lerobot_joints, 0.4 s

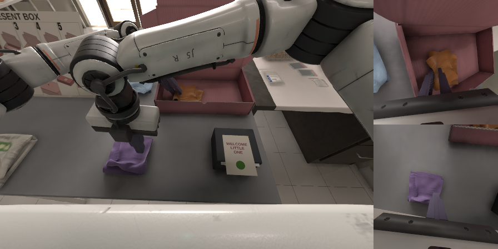R joints 104 -7 -97 95 -78 75 -77, 313 137 858, 0 9 -100, -4 -100 -9, 0. L joints 85 25 -88 66 -72 67 32, 589 43 828, 5 -50 -86, -8 -86 50, 16. Torso joints 263. Base. Head 0 55. Camera 142 0 1221, 57 0 -82, 0 -100 0
{"right_j1.pos": 104.4, "right_j2.pos": -7.5, "right_j3.pos": -96.8, "right_j4.pos": 94.9, "right_j5.pos": -77.5, "right_j6.pos": 75.4, "right_j7.pos": -76.9, "right_grip.pos": 0, "left_j1.pos": 85.2, "left_j2.pos": 25.1, "left_j3.pos": -88.4, "left_j4.pos": 66.3, "left_j5.pos": -71.6, "left_j6.pos": 66.6, "left_j7.pos": 32.4, "left_grip.pos": 13, "t1.pos": 263.2, "forward.pos": 0.0, "left.pos": 0.0, "turn_left.pos": 0.0, "pan.pos": 0.0, "tilt.pos": 55.0}

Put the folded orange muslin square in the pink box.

{"right_j1.pos": 104.4, "right_j2.pos": -7.5, "right_j3.pos": -96.8, "right_j4.pos": 94.9, "right_j5.pos": -77.5, "right_j6.pos": 75.4, "right_j7.pos": -76.9, "right_grip.pos": 1, "left_j1.pos": 87.3, "left_j2.pos": 25.9, "left_j3.pos": -88.9, "left_j4.pos": 68.8, "left_j5.pos": -72.6, "left_j6.pos": 67.1, "left_j7.pos": 35.2, "left_grip.pos": 13, "t1.pos": 263.2, "forward.pos": 0.0, "left.pos": 0.0, "turn_left.pos": 0.0, "pan.pos": 0.0, "tilt.pos": 55.0}
